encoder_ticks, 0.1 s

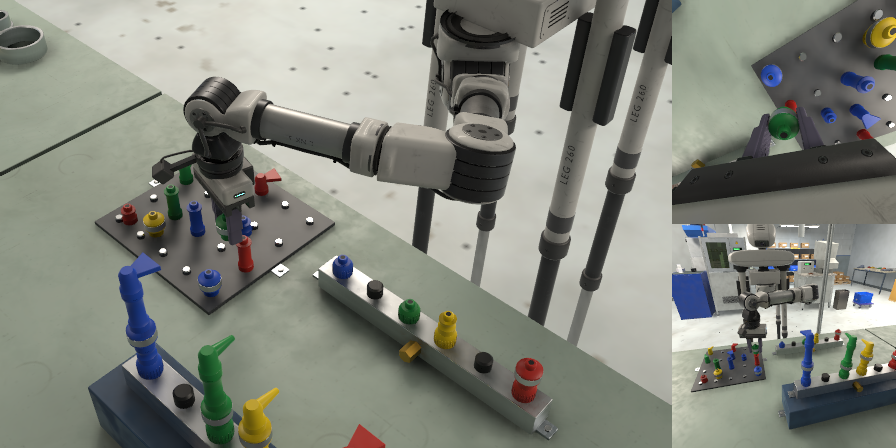R joints -41 104 83 106 75 93 128, 700 -115 107, 0 1 -100, -25 -97 -1, 35. Torso joints 593. Base. Camera 1262 645 966, -54 -51 -67, -69 73 0
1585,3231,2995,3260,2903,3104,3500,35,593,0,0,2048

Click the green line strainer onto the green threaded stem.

1496,3237,2962,3309,2882,3122,3520,25,593,0,0,2048
